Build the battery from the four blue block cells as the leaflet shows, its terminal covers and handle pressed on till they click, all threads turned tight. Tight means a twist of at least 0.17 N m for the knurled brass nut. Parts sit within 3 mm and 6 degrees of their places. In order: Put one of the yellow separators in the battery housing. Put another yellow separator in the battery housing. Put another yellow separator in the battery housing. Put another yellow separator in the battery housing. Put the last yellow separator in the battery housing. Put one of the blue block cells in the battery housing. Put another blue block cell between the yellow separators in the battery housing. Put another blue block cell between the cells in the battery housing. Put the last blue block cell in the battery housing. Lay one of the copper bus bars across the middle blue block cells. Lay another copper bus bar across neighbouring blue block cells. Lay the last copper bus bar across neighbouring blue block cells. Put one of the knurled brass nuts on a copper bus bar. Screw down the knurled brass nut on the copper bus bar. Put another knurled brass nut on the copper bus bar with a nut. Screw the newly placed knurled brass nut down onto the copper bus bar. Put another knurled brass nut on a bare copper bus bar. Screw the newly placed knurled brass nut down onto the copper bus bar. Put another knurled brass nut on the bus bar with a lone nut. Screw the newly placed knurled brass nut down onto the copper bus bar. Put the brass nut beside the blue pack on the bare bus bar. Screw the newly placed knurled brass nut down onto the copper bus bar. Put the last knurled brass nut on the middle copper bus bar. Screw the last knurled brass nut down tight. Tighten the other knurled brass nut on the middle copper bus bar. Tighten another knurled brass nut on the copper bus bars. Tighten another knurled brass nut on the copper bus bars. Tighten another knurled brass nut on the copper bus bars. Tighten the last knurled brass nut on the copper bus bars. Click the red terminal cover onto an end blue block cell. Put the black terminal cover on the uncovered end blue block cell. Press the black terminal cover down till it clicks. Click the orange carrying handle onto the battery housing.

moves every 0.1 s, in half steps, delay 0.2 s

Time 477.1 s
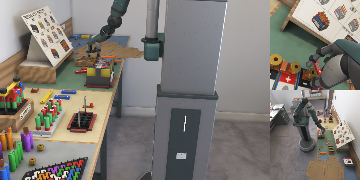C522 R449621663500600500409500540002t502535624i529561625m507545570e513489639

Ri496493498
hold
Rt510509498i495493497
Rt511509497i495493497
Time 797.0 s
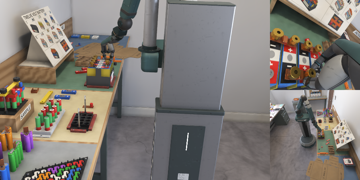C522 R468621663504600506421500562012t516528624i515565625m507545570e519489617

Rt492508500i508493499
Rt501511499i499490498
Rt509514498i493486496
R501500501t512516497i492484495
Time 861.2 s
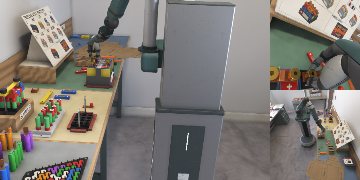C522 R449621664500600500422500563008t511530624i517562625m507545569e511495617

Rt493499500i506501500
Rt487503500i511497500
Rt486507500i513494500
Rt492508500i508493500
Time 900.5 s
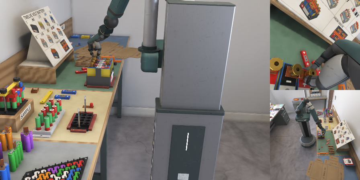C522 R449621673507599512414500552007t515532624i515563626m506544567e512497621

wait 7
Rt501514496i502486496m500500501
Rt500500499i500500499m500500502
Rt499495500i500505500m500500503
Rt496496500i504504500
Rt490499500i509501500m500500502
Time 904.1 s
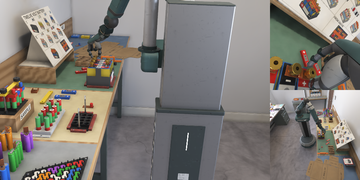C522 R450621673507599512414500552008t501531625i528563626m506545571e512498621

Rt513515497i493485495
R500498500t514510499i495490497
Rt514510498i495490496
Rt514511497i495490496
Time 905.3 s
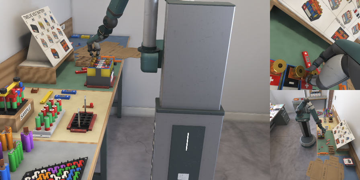C522 R449621672507599512414500551002t514534624i518558625m506545571e511498620

hold
R504500504t495496500i504504500
Rt488501500i510499500
R499498499t485505500i514495500
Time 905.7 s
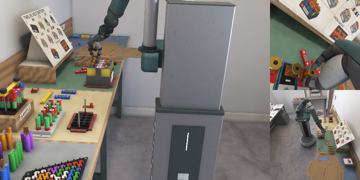C522 R450621674507599512414500552013t517528624i515567626m506545571e512497621

Rt488508500i510493500
R500500500t497509500i503492499
Rt507513499i496488497
Rt512516497i493484495
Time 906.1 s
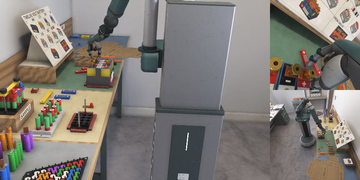C522 R450621673507599512414500552005t501533624i529562626m506545571e512497621

R501500501t514511499i494490497
hold
Rt513511498
R500500503t512512496
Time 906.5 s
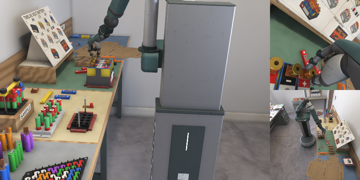C522 R450621673507599512414500552000t504536625i526557625m506545571e512497621

Rt512513495i496490495
Rt512514495i495489495
Rt511515495
Ri496489495
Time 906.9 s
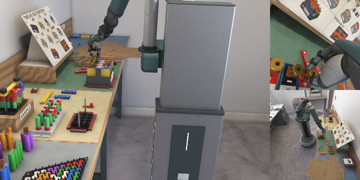C522 R449621673507599512414500551002t508534625i523557625m506545571e512497621

Rt511516494
Rt504499500i497506501
Rt498494500i499509501
Rt497493500i499510501
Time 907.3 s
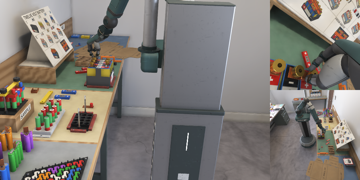C522 R449621672507599512414500551002t515534624i519557624m506545571e511498620

Rt495496500i502505500
Rt492500500i507500500
Rt489504500i510496500
Rt490507500i510494500
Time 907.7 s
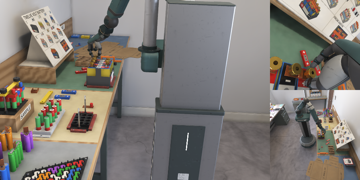C522 R450621674507599512414500552013t511528625i520567625m506545571e512497621

R500500500t496508500i504493500
Rt505511499i498489498
Rt512515498i493485496
Rt513515497i493485495
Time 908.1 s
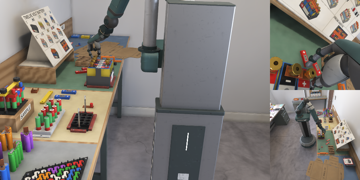C522 R450621673507599512414500552003t501535625i530560626m506545571e512498621

R500498500t514510499i495491497
hold
Rt513511498
Rt511512497i496491496
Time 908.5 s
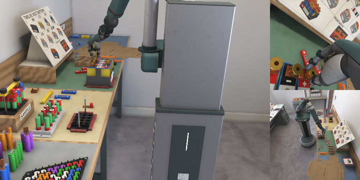C522 R450621673507599512414500552000t504536625i526556625m506545571e512497621

R500500503
Rt511513496i496490495
hold
Ri496490496
hold
Rt497498499i500506501
Rt496496499i503508500
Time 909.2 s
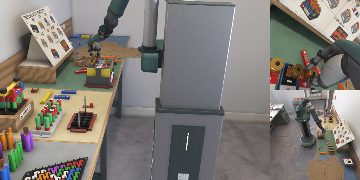C522 R449621673507599512414500551002t508534625i524557625m506545571e511497621

Rt496497499
Rt496500500i504503500
Rt496502500i504499500
Rt495504500i504497500
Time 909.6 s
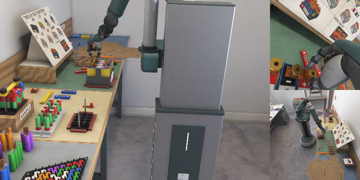C522 R449621673507599512414500551009t505531624i525564625m506545571e512497621

Rt498504500i502496500
Rt503508500i498492499
Rt510513499i494487497
Rt513515497i493484495
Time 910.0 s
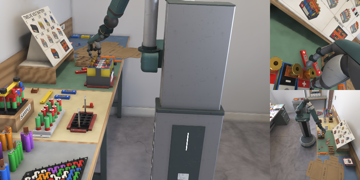C522 R450621673507599512414500552005t500534624i530562625m506545571e512497621

Rt514510499i494490497
hold
hold
Ri497491496
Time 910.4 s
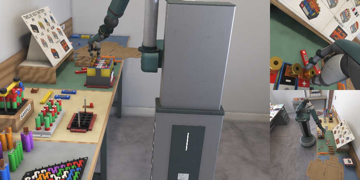C522 R450621673507599512414500552000t503537625i527556625m506545571e512497621

Rt510511498i497491497
hold
Rt510512497
Ri497491496
hold
Rt505515497i497490496
Rt499507498i501497498
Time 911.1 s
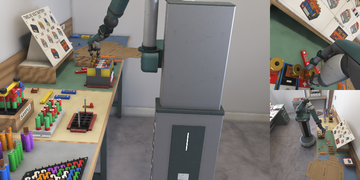C522 R450621673507599512414500551002t508534625i525557625m506545571e512497621

Rt494500499i505504500
Rt494498499i504506501
Rt499496499i500507501
Rt506494500i493507501
Rt512494500i489506500
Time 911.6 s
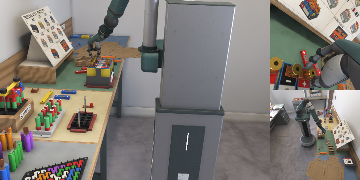C522 R450621673507599512414500552005t502533625i529561625m506545571e512497621

Rt501500500i499500500
Rt500501500i500499500m500500501
Rt505498500i496500500m500499503
Rm500499503
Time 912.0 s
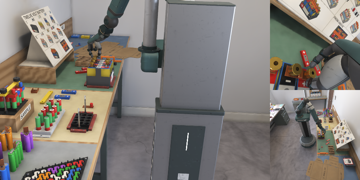C522 R450621673507599512414500552012t509529625i522566626m506545571e512497621

R501500499501498499500t505496500i495502500
R501500499506492497500t502498500i497502500
R500500497508486494500
hold
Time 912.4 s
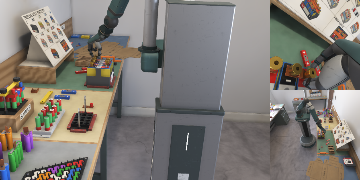C522 R450621673508599513414500551015t515526625i516567626m506544574e512497621

hold
hold
Rt500507500i500493500
hold
Ri501492500
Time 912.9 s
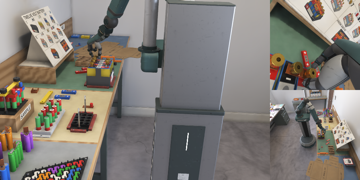C522 R450621673509598516411500546015t515526625i515568626m506544574e511497620

Rt500503500i500498499
Rt500506498i501491497m500500499
Rt501512496i502485495m500500497
Rt502516494i503481494
Rm500500497
Rm500500497
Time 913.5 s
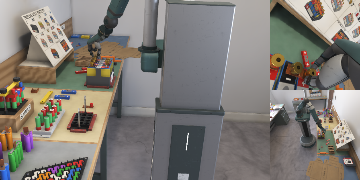C522 R450621673509598516411500546007t515532624i515563626m506544572e511497620

Rm500500497
Rm500500497
hold
Rm500500497
hold
Rm500500497
hold
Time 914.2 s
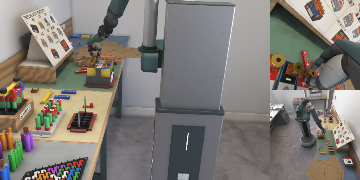C522 R450621673509598517411500546006t515532624i515562626m507544566e511497620

Rm500501498
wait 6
Rt501508497i502492497m500500501
Rt500496500i500504500m500500502
Rt498496500i501505500m500500503
Rt494497500i506503500m500500503
Rt489501500i511498500
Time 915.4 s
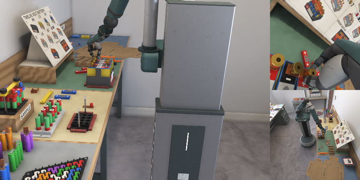C522 R450621673509598517411500546008t516531624i516564626m507545564e511497620

Rt487505500i512494500m500500502
Rt491507500i507493500
Rt500510500i501491499m500500502
Rt509514499i495487497
